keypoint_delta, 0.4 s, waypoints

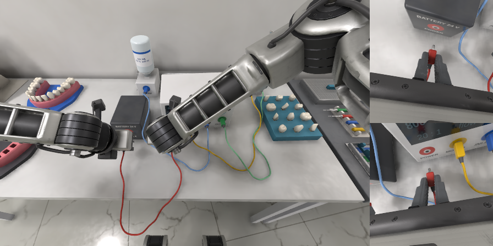R -44 421 296, -3 82 57, 100 0 5, 14. L -189 417 255, 0 91 42, 100 0 1, 14. Base. Head 0 50. Camera 481, 0 77 64, 100 0 0

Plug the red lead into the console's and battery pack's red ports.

R499502503512499501485499500 L500504501487500501515500501 B500500500
